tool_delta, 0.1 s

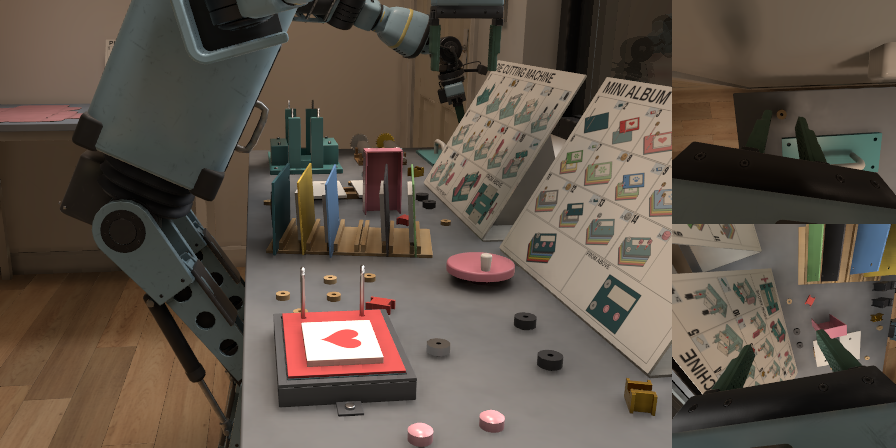R 214 72 1235, 0 100 0, -100 0 -9, 87. L 345 278 1937, 28 96 -3, -15 1 -99, 34. Base. Camera 348, 0 27 96, 100 0 0

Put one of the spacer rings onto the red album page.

R500500500 L500500503501500495500 B500500500
